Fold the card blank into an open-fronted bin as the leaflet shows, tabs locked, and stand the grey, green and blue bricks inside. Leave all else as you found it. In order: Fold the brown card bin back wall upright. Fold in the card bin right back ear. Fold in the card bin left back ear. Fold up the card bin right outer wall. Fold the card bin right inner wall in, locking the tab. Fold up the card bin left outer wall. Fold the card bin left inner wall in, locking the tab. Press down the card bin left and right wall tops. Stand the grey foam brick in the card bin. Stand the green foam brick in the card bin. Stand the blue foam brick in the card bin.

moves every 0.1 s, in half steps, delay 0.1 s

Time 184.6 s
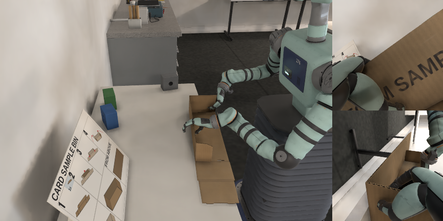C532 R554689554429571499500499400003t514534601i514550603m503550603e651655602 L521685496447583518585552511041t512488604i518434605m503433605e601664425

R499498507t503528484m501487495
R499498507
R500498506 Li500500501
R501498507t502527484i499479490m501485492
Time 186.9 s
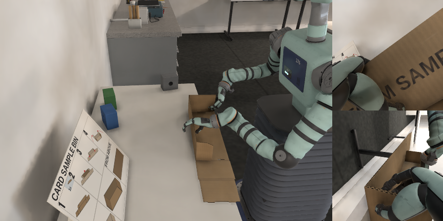C532 R556688555429571500499500400021t513525603i521559605m502559605e653653603 L521685496447583517585552510042t512488604i518434606m503434605e601664426

R564498493501502499500i497506500m501507500e564486484 Lt499498501
R562498475e561490476
R545498452500500500500e542506463 Li500500499
R514498426t500499500e511536443
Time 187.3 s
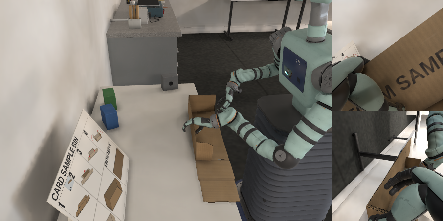C532 R568688553430571501499500400049t513509604i518571605m503571605e665651600 L521685496447583517585552510041t512488605i518434606m503434605e601664426

R482498411e476560428 Lt500499500m500499500
R449496418e439564434
R428494431e415558446
R417494439e404550452 Li500501500
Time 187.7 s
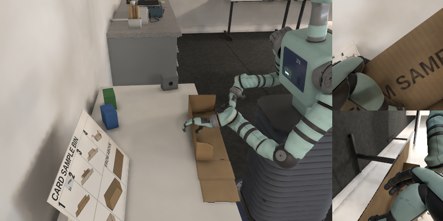C532 R565688536429571501499500400050t513508604i518571605m503571605e660662586 L521685496447583517585552510042t512488605i518433605m503433605e601664426

R414496442e400540453 Lt500499499
R414496445e404528455 Lm500501500
R422498450e415518458
R448512467 Li500501501
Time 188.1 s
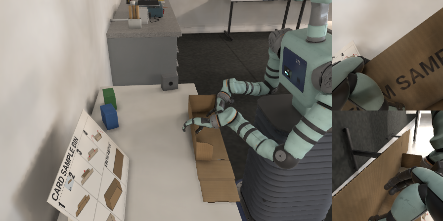C532 R546688523430571501499500400050t513508604i518571605m503571605e639671575 L521685496447583517585552510042t512488604i518434605m503433605e601664426

R473526484
R489530494 Lt501498500
R496526499 L499506496501500499500
R499516501 L504494496501502496500
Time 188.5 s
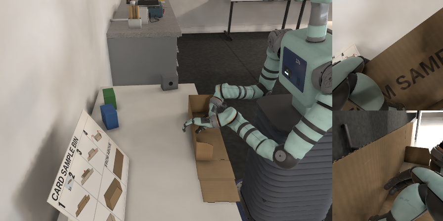C532 R538693518430571501499500400050t513508604i517571605m503571605e631672571 L521685496447583517585552510042t512488604i518434606m503434605e601664426

R497514503 L510478496503502492500
Ri504501501 L516456496501502490500t500501500
L518440493503504489500i500499499e499498493
L508428480506506489500e487490479
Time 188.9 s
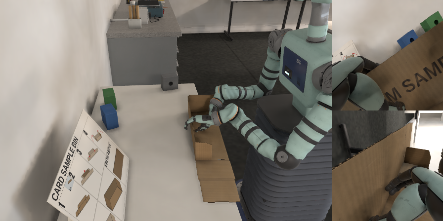C532 R538693518429571499499498400050t512508604i515570604m503571605e631672572 L524680496452586519588547510040t513487604i518434606m503434605e601664425

Rt501500500i505501501 L497426460506512489500
L497452438504522484500
Ri506502501 L500478424504528482500
Rt501500500 L503488415503530480500e496444385
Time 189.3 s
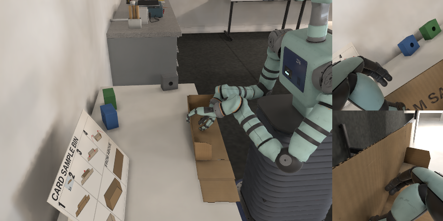C532 R538693518429570499499498400050t512508604i515570605m503571605e631672572 L525667488463589526593538502041t513488604i518433605m503434605e599660415

Ri505502501 L503490415503532480500e497428381
Ri506502502 L503490415503532480500
L503490415503532480500
Ri506503501 L501490414503532480500
